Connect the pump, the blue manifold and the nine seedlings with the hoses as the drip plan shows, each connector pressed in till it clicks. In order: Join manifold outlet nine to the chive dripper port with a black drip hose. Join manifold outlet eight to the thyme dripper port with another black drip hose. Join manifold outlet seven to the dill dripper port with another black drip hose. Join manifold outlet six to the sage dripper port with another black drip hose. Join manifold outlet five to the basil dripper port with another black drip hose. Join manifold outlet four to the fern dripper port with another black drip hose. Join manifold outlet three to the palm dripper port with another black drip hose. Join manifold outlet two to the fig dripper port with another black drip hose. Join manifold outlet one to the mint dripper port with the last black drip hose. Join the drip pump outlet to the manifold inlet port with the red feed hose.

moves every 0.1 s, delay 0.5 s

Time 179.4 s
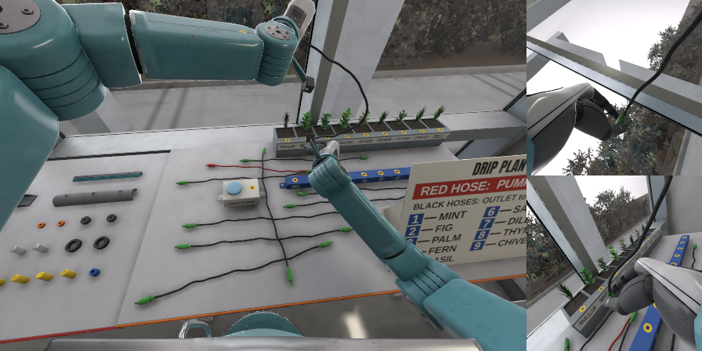C551 R539599364457547577588503547001t515536624i516559625m507545563e582603264 L520534388501551586457578454002t514466624i516441625m507456565e443518303 E500550

R513468503508488495500 L508509494486500489500
R512472508507488495500 L508510494486500488500
R511477511506489494500 L508510494486500488500e501504501
R510482514504490494500 L507510494486500488500e501503501
R509486517503491494500 L507511494486501488500
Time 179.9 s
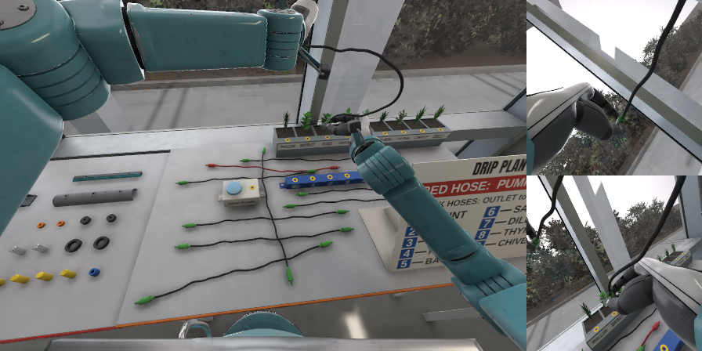C551 R546574359442537572573485566001t515536624i516559625m507545563e602593261 L524538384513569571470571437002t514466624i516441625m507456565e444518303 E500550

R508489520503491494500 L507512494486501488500
R507494523502492494500 L507514494486500488500
R507497526501493494500 L507513494486500488500
R506498527500493494500 L507514494486500488500
R505499527499493494500 L508514494487500488500
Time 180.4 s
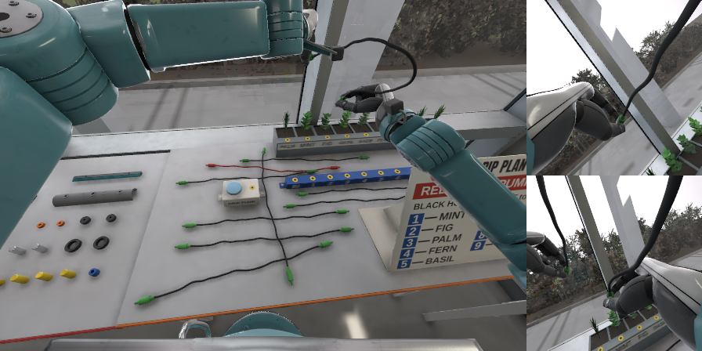C551 R552561363432536563556470577001t515536624i516559625m507545563e615579262 L529543380529580552484557420002t514466624i516441625m507456565e445520303 E500550

R505500527498494495500 L510514493487501488500
R506500526497496495500 L512515493487501488500
R505499525495496495500e494469520 L513516493487500488500e504512501
R504498525493497495500e490470521 L515516492487500487500
R505497523493498495500e487477519 L515515493487501488500
